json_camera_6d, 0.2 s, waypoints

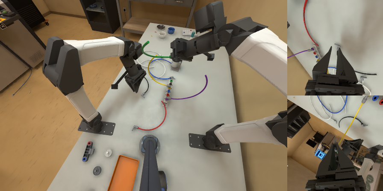R 150 -181 504, -53 -7 84, 3 100 9, 9. L -49 -28 607, 34 66 67, -66 -33 67, 20. Camera 599, -1 -53 -85
{"right": {"position": [0.150, -0.181, 0.504], "rotation": [0.846, -0.073, 0.529, 0.027, 0.995, 0.094], "gripper": 0.009}, "left": {"position": [-0.049, -0.028, 0.607], "rotation": [-0.666, 0.671, -0.325, -0.663, -0.333, 0.671], "gripper": 0.020}}

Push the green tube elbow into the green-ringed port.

{"right": {"position": [0.171, -0.196, 0.513], "rotation": [0.849, 0.116, 0.515, -0.113, 0.993, -0.037], "gripper": 0.000}, "left": {"position": [-0.059, -0.019, 0.602], "rotation": [-0.856, 0.499, -0.137, -0.447, -0.580, 0.681], "gripper": 0.020}}
